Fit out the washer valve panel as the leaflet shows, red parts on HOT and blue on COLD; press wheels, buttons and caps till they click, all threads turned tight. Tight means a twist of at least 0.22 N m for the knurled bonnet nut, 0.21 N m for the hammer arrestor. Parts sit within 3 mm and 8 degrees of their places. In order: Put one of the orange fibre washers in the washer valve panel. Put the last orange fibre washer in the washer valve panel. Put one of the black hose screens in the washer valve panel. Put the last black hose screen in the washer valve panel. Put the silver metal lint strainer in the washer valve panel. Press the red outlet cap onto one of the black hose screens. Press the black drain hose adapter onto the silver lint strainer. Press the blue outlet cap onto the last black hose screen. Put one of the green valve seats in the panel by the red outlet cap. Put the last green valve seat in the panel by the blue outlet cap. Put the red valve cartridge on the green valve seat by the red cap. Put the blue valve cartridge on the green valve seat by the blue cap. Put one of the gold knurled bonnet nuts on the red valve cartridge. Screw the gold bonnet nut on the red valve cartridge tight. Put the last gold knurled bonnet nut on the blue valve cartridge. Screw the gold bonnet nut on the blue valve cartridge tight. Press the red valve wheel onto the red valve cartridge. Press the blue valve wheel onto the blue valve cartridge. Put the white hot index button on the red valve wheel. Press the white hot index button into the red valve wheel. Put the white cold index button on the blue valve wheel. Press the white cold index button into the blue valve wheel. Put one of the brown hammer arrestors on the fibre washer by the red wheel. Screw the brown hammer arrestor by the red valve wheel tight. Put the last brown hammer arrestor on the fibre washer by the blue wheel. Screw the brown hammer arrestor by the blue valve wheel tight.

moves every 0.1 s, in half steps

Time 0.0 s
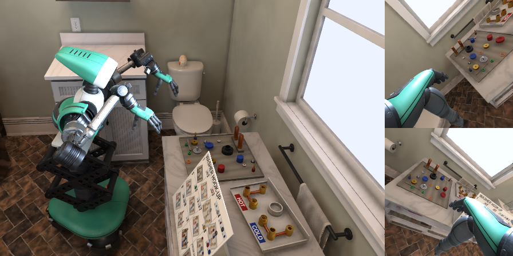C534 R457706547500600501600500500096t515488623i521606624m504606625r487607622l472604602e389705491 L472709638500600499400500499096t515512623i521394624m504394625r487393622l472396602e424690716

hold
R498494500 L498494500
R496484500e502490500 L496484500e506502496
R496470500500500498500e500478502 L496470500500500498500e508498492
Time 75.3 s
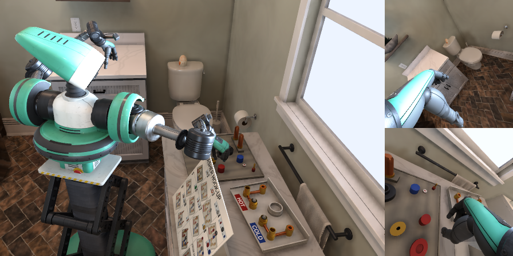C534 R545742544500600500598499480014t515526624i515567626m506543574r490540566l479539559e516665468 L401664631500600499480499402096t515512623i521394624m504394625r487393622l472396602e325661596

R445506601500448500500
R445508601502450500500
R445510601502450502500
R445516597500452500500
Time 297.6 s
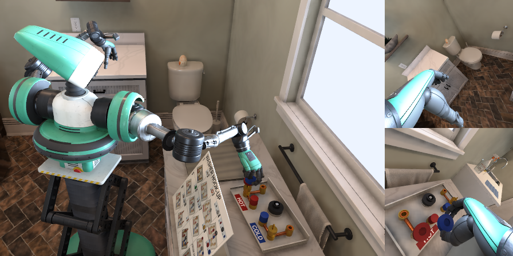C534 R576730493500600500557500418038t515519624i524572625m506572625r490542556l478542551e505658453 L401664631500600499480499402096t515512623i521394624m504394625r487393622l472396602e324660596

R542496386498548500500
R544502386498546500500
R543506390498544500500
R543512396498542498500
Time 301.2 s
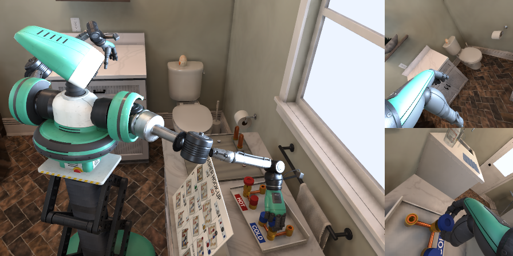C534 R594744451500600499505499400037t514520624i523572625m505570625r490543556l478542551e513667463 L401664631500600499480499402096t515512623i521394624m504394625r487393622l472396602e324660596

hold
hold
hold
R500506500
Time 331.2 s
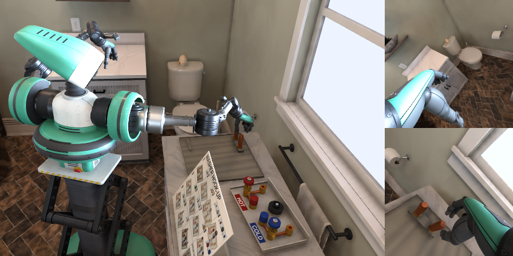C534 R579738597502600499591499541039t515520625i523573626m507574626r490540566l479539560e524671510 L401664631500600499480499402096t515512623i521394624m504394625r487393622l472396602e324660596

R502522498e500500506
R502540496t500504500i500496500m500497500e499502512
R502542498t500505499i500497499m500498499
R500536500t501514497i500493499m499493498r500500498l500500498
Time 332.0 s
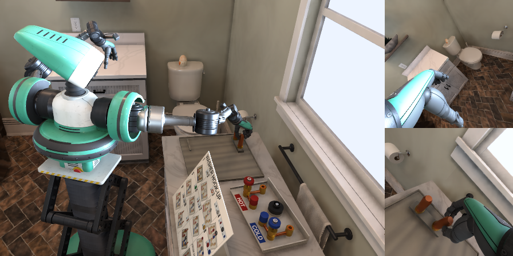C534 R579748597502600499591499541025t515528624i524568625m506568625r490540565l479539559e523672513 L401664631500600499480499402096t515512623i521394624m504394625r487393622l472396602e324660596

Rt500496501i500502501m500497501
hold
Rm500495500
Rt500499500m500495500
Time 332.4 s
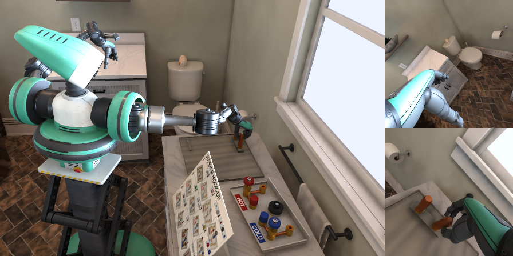C534 R579748597502600499591499541026t515526624i524569626m506564625r490540566l478539559e523672513 L401664631500600499480499402096t515512623i521394624m504394625r487393622l472396602e324660596

Rm500495500
Rm500494500
Rt500501500i500498500m500499500
Rt500509498i500494499m500497498r500500499l500500499
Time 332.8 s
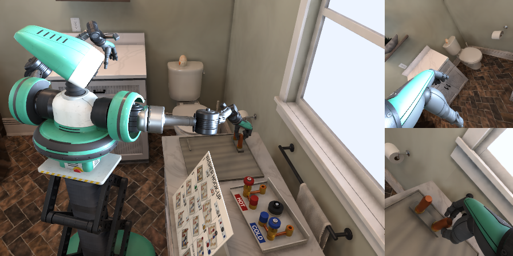C534 R579748597502600499591499541024t515525624i524568626m506560626r490540566l478539559e523672513 L401664631500600499480499402096t515512623i521394624m504394625r487393622l472396602e324660596

Rt501515497i499492498m500495497r500500497l501500497
Rt501513497
Rt501513497i499494499m499491497r500500497
Rt501515495i499493498m499490495r500500497l501501497
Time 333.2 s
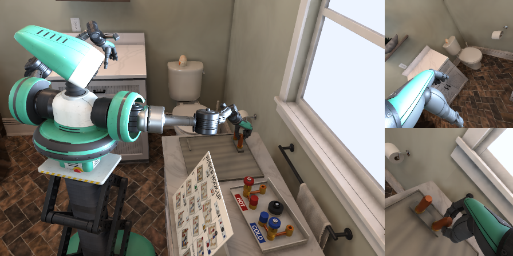C534 R579748597502600499591499541019t516529624i523564625m506560625r490540563l479539557e523672513 L401664631500600499480499402096t515512623i521394624m504394625r487393622l472396602e324660596

Rt501518494i499492498m499489495
Rr500500497
R500494500r500500497l500500498
R500474498l500500498
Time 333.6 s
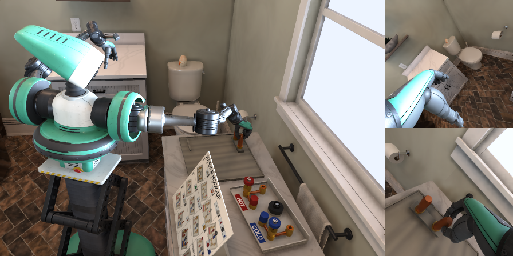C534 R579747597502600499591499541018t516529624i523564625m506560625r490540559l479540553e523672513 L401664631500600499480499402096t515512623i521394624m504394625r487393622l472396602e324660596

R501452488
R508442456500494500500t500518495r500501498l500501498
R516442423500484500500t500519494i499492497m500489495
R521454399500476500500t501522493i499491497m500488495
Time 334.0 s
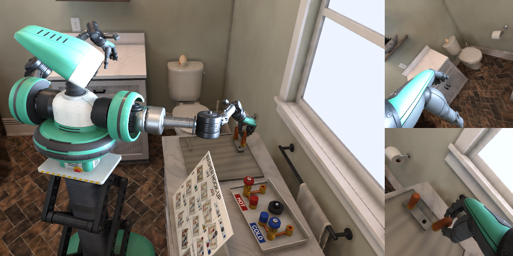C534 R582735585502600499588498548018t516529624i523563625m506560625r490541557l479541551e525668501 L401664632500600499480499402096t515512623i521394624m504394625r487393622l472396602e324660596

R523466389500468502500t501525491i499489496m499487494r499501499l500501499
R524478385500464502500t501526490m499486493
R525482387500462502500r499502499
R525486387500462502500e474486423
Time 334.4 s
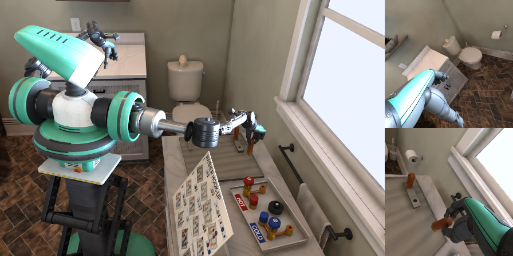C534 R587731561502600500572499570017t515530624i524563625m506560625r490542556l478542551e521662479 L401664631500600499480499402096t515512623i521394624m504394625r487393622l472396602e324660596

R526488385500462500500e473500431
R528492383500462500500
R528494383500462500500
R526500387500464502500
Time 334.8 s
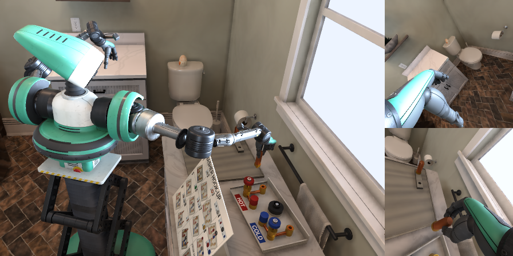C534 R592729538502600500553499585017t515530624i524563625m506560625r490543556l478542551e516663467 L401664631500600499480499402096t515512623i521394624m504394625r487393622l472396602e324660596

R523506395500470502500
R520514409500480500500
R518520425
R510526450498496500500
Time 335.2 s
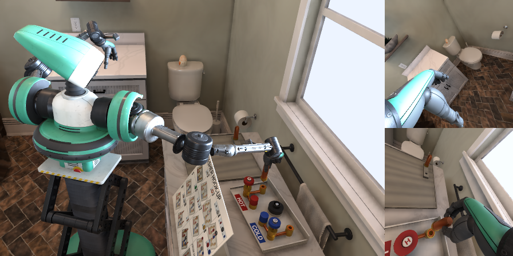C534 R597733516501600501539499592017t515530624i524563625m506560625r490543556l478542551e514668463 L401664631500600499480499402096t515512623i521394624m504394625r487393622l472396602e324660596

R505526474
R502516492
hold
R500498500
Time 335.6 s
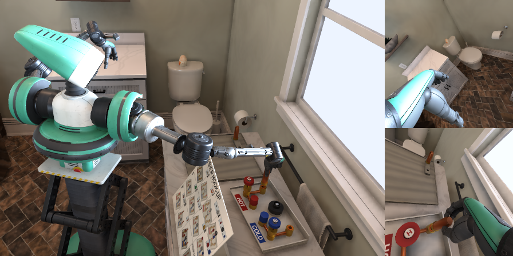C534 R598736514501600500539499592017t515530624i524563625m506560625r490543556l478542551e514669464 L401664631500600499480499402096t515512623i521394624m504394625r487393622l472396602e324660596

hold
hold
R498502498
R498506498
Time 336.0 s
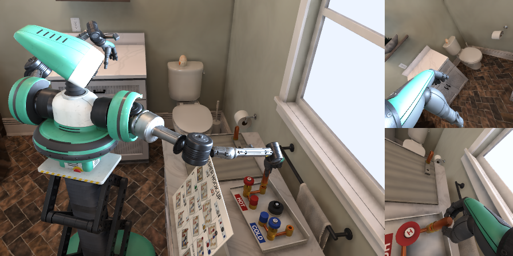C534 R597737514501600500539499592017t515530624i524563625m506560625r490543556l478542551e514669464 L401664631500600499480499402096t515512623i521394624m504394625r487393622l472396602e324660596

R498508498
R500508500
R500508500
R500510500
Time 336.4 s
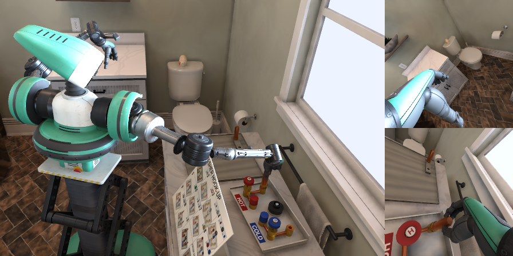C534 R597739514501600500539499592017t515530624i524563625m506560625r490543556l478542551e514670464 L401664631500600499480499402096t515512623i521394624m504394625r487393622l472396602e324660596

R500508500
R500504500
hold
hold
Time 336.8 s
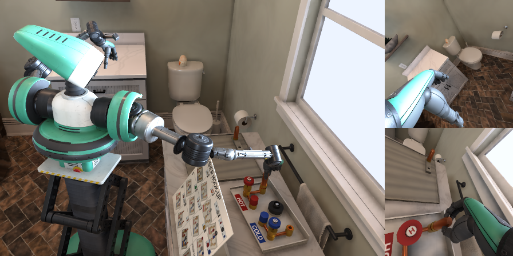C534 R597740514501600500539499592017t516529624i524563625m506560625r490543556l478542551e514670464 L401664631500600499480499402096t515512623i521394624m504394625r487393622l472396602e324660596

R500500500500504500500
R500500500500524500500t501522492i498491497m499489495
R500500500500544502500t501519494i498493498m499490496
R500500500500554500500t501518495i498494498m499491496
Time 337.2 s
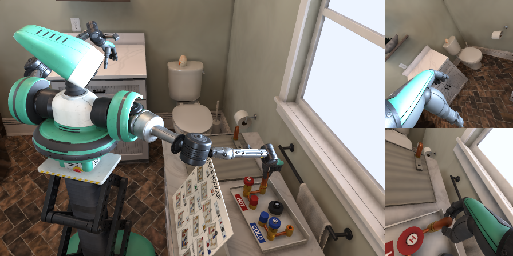C534 R597740514501600500558500581017t515529624i524563625m506560625r490543556l478542551e513667461 L401664631500600499480499402096t515512623i521394624m504394625r487393622l472396602e324660596

R500500500500558500500t501516495
R500500500500560500500i499495498
R500500500500558500500t501515496i499495499m500492497
R498500502500554500500t501514496
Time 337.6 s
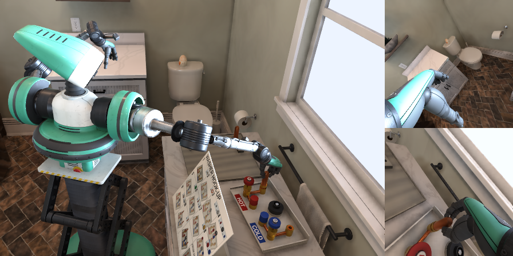C534 R597740514501600499587499550018t515529624i523563625m506560625r490543556l478542551e512654462 L401664631500600499480499402096t515512623i521394624m504394625r487393622l472396602e324660596

R498502502502552500500i499496499e509458528
R498502502502552502500
R498502502500556502500
R498502502500574500500t502513497e511512515
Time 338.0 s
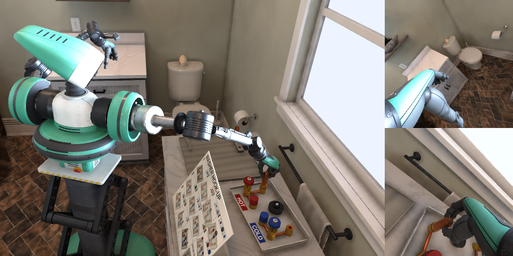C534 R597740514501600499599500511018t514529624i523563625m506560625r490543556l478542551e514648467 L401664631500600499480499402096t515512623i521394624m504394625r487393622l472396602e324660596

R498502502500594500500
R500502502500606500500
R500502502498610500500
R500502502498612500500
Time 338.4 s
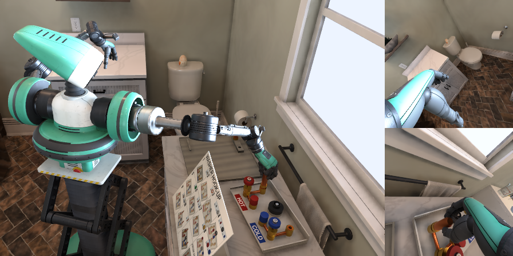C534 R597740514501600500578499438018t513528624i523563625m506560625r490543556l478542551e519654475 L400664631500600499480499402096t515512623i521394624m504394625r487393622l472396602e324660596

R500502502500612500500
R500502502500610500500t504514496i500497499
R502502502500608500500
R500502502500590502500
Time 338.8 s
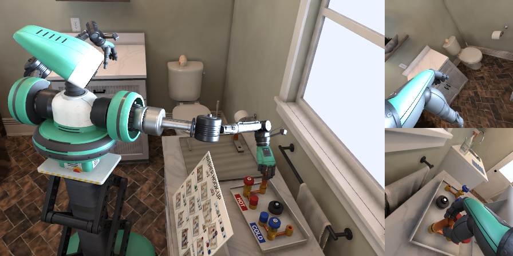C534 R596740514501600499510499401018t512529624i523563624m506561626r490543556l478542551e524667493 L400664631500600499480499402096t515512623i521394624m504394625r487393622l472396602e324660596

R500502502500564502500t505511497m500493497
R502502500504518502500t502504499i500499500m500497499
R502502498512472503500t500499500i499500500m500499500
R502502494522434505500t499498500i500501500m500501500
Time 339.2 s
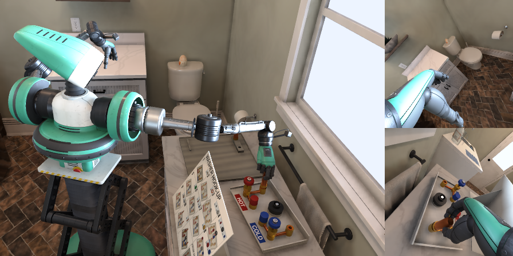C534 R596741514500600504509504400021t513527624i523563625m506562626r490543556l478542551e524670497 L400664632500600499480499402096t515512623i521394624m504394625r487393622l472396602e324660596

R504502494532410510500t499498500i500502500m500501500
R504502496533400518500t499498500i500503500m500502499e478446413
R504500498529396521500t500497500i500504500m500503499
R504500500517396517500t500497500i500501500
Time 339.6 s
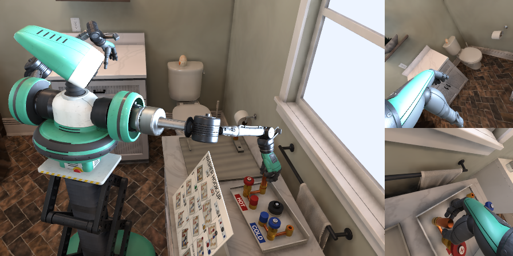C534 R597741514478596518572528436027t512524624i523567625m506565625r490543556l478542551e521659480 L401664631500600499480499402096t515512623i521394624m504394625r487393622l472396602e324660596

R504498502508398506500t500498500m500503500
R502498506502398502500t501500500i500500501m500504500r500498502l500499501
R500498506500396500500t502501500i500501500r500498506l501498505
R500498504500396500500i500502500r500500505l500498504
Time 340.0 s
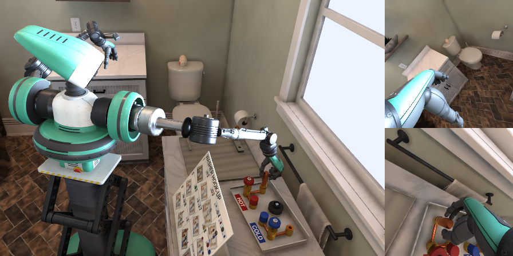C534 R597741515470595497595530505030t513523624i523567625m506569625r490541559l478540553e519657475 L401664631500600499480499402096t515512623i521394624m504394625r487393622l472396602e324660596

R500500504500398500500t502501500i500502500r500500503l501499506
R498500504500398500500r500500502
R496500504500396500500r500500502l501499504
R496500504500394500500r500500502l500500502
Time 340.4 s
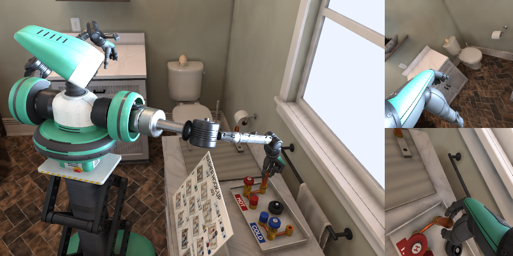C534 R597741515480595477564531570030t515524624i523569625m506569625r490541563l479539558e520660475 L401664631500600499480499402096t515512623i521394624m504394625r487393622l472396602e324660596

R496500504500396500500r500500502
R494500504500396500500m501500500r500500502l500500501
R494498502500398500500t500501500i500499500m501498500r500499503
R494498500500414500500t500504500i500496500m500495500r500499502
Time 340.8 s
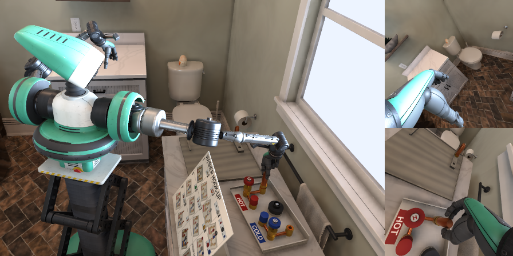C534 R597741515502595470498531595029t515525624i523568625m507569625r490540566l478539560e522665484 L401664631500600499480499402096t515512623i521394624m504394625r487393622l472396602e324660596

R496500500500438500500m500495500
R498500500500466500500t500504500i500496500m500495500
Rt500499500i500496500m500495500
Ri500496500m500495500
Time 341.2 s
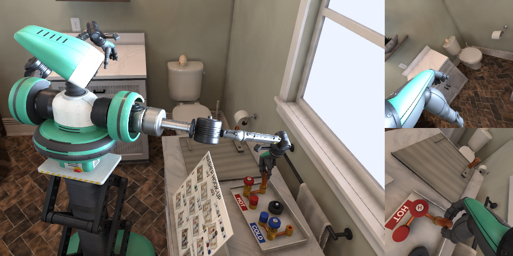C534 R596741515508595471478530593024t515525625i523564625m506563626r490540566l478539560e524667489 L401664631500600499480499402096t515512623i521394624m504394625r487393622l472396602e324660596

Rt500502500i501500500m500499500
Rt500510498i500499499m500498498r500500499l501500499
Rt501516497i499497499m500496498r500500497l501500497
R500500498t501516496i499494498m500494497
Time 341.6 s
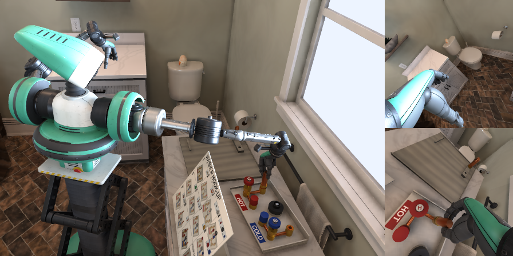C534 R596741515508595471478530593022t516527624i524564625m507564626r490540564l479539558e524667489 L401664631500600499480499402096t515512623i521394624m504394625r487393622l472396602e324660596

R498500496m499493497r500500497
Ri499493498m499491497r500500497l501500497
hold
R500500498t501514496r500500497
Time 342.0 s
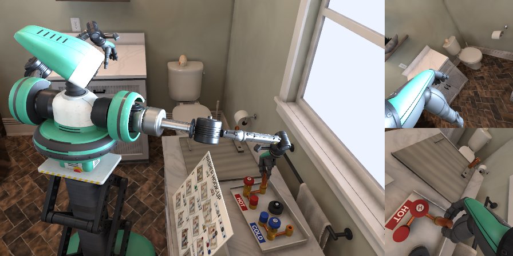C534 R596741515508595471478530593021t515528624i524563625m506564626r490540561l479539555e523667489 L401664631500600499480499402096t515512623i521394624m504394625r487393622l472396602e324660596

Rr500501497l500500498
R500500498498510500500
R502500498498534500500
R504500498498562500500r500501498l500501498
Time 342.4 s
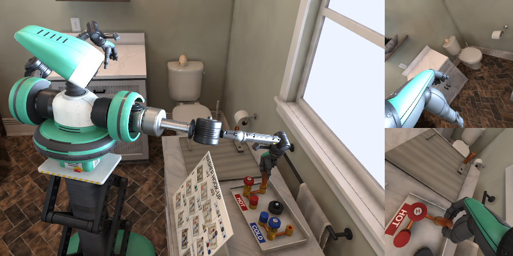C534 R596741515503595469494531595021t514528624i524563625m506564626r490541559l479539553e523666487 L401664631500600499480499402096t515512623i521394624m504394625r487393622l472396602e324660596

R504500496500590500500
R506500494500606500500e483484443
R506500494500610500500m500491496r500501499l500501499
R504502492498610498500
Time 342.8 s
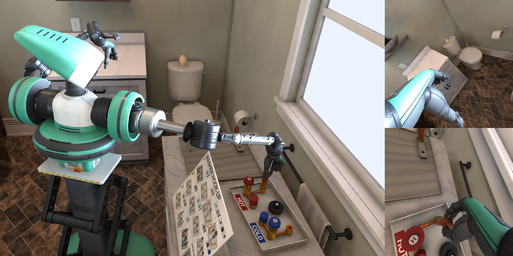C534 R597741515480595477562530572021t514528624i524563625m506564626r490542557l478541551e520663477 L401664631500600499480499402096t515512623i521394624m504394625r487393622l472396602e324660596

R502500492498610498500
R502500492500608500500r499501499l500501500
R500500492500608500500
R500500492498610500500
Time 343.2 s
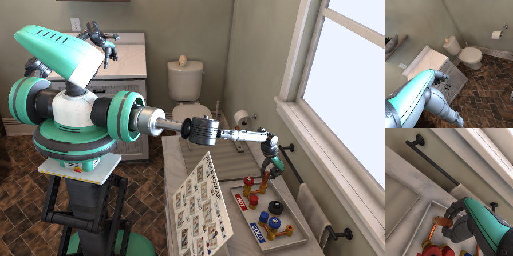C534 R597741514470595499595530504021t514528624i524563625m506564625r490543556l478542551e519657474 L401664631500600499480499402096t515512623i521394624m504394625r487393622l472396602e324660596

R498500492498612500500
R496500492500612500500
R496500492500612500500
R496500494500610500500
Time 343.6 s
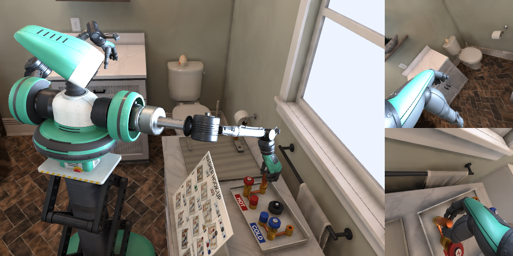C534 R597741514479595521567530432020t515528624i524563625m506563625r490543556l478542551e520657478 L401664631500600499480499402096t515512623i521394624m504394625r487393622l472396602e324660596

R494500494500610500500
R494500496500610500500
R494500498500610500500
R494500500502612500500
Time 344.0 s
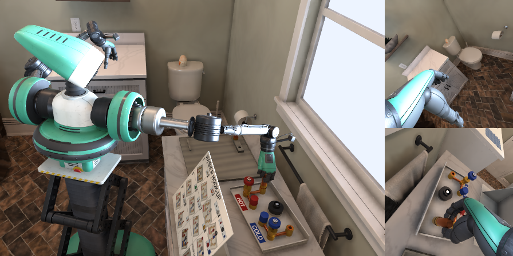C534 R596741514502595530495530405020t514527624i524562625m506562625r490543556l478542551e523662486 L401664631500600499480499402096t515512623i521394624m504394625r487393622l472396602e324660596

R494500500502612500500
R494500502500602500500
R496500502500582500500
R498500502502548500500t502509498i499497499m500496499
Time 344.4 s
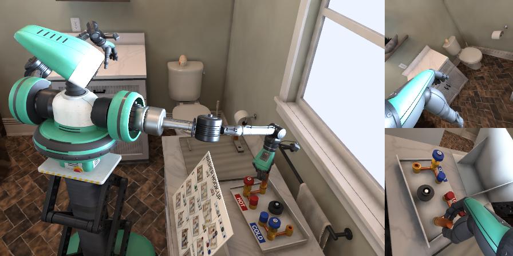C534 R596741514520595522436530430020t513527624i524562625m506562625r490543556l478542551e524668495 L401664631500600499480499402096t515512623i521394624m504394625r487393622l472396602e324660596

R500500498502496498500t501502500i500499500m500499500
R502500496502448498500t500499500i500501500m500501500
R506500496500414500500t500499500i500502500m500502500
R508500498500396502500t499499500i500503500m500503500
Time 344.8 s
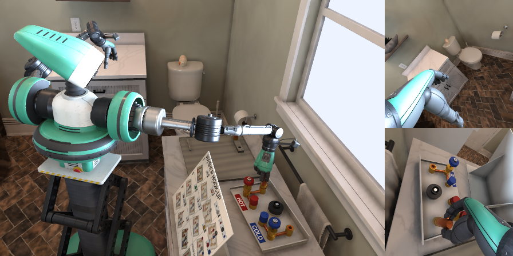C534 R596741513509595529472530409024t514524625i524564625m506563625r490543556l478542551e524666491 L401664631500600499480499402096t515512623i521394624m504394625r487393622l472396602e324660596

R506498498500390502500t499499499i500503500m500504500e492470452
R506498500502390500500t499498499
R506498502502390500500
R506498502500390500500t500501500i500502500m500502500r500498502l500499501
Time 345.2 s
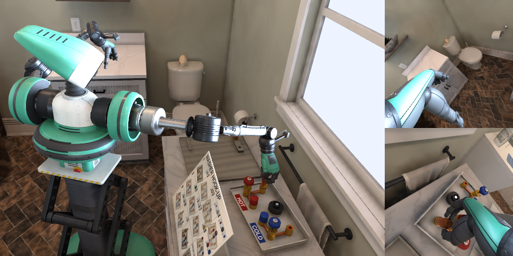C534 R597741513485595526549530418029t513522624i524566625m506567625r490543556l478542551e522660482 L401664631500600499480499402096t515512623i521394624m504394625r487393622l472396602e324660596

R504500504500390500500t501501500i500503500m500502500r500498506l500500503
R504500504500390500500t501502501r500500505l500499503
R504498506500390500500r500500503l501498506e489494473
R502498506500390500500m501501500r500500502
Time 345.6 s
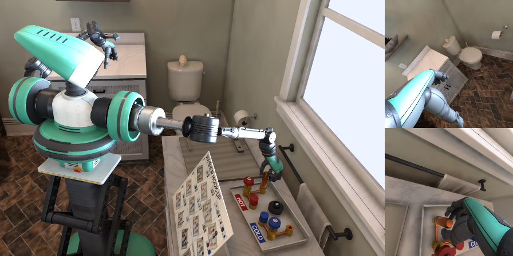C534 R597741514471595508591530471030t514524624i524569625m506569625r490541561l478540555e520656476 L401664631500600499480499402096t515512623i521394624m504394625r487393622l472396602e324660596

R500500506500390500500t501500500r500500502l501500503
R500498506500392500500r500500502l501500502
R498498506500392500500r500500502
R498500504500392500500r500500502
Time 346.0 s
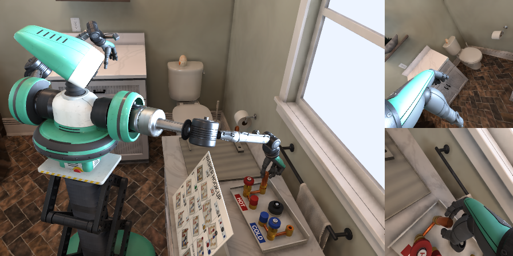C534 R597741514476595482578531555030t515524624i524569625m507569625r490541564l479539559e519659474 L401664631500600499480499402096t515512623i521394624m504394625r487393622l472396602e324660596

R496500504500392500500l500500501
R494500504500390500500r500500501
R494500504500388500500r500499501
R494498502500394500500t500504500i500498500m500497500r500499501
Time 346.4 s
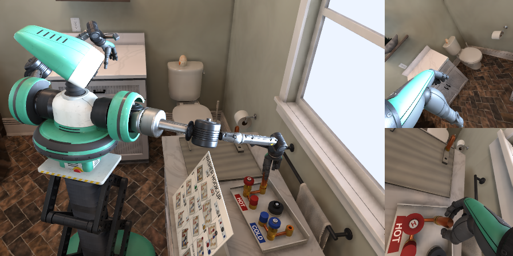C534 R596741515497595470513531594030t515524624i524569625m507569625r490541565l479539560e522664481 L401664631500600499480499402096t515512623i521394624m504394625r487393622l472396602e324660596

R496498502500414500500t500505500i500497500m500496500
R496500500500440500500t500505500m500496500
R498500500500470500500t499500500i500497501m500496501
Rt500499500i500497501m500496501
